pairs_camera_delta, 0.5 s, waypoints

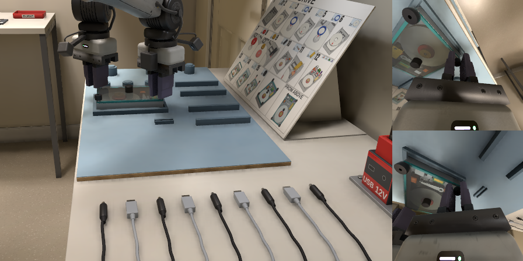R -79 -90 923, -3 92 40, 78 27 -56, 14. L -235 -118 974, -4 92 40, -83 -25 50, 15. Base. Camera 347, 3 -92 -40

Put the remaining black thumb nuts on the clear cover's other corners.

R: position x=+0 y=+0 z=+0 rotation rx=-0.9 ry=+25.6 rz=+11.2 grip=-14 | L: position x=-2 y=+0 z=+2 rotation rx=-1.0 ry=+24.8 rz=+10.8 grip=-15 | base forward=+0 left=+0 turn_left=+0.0
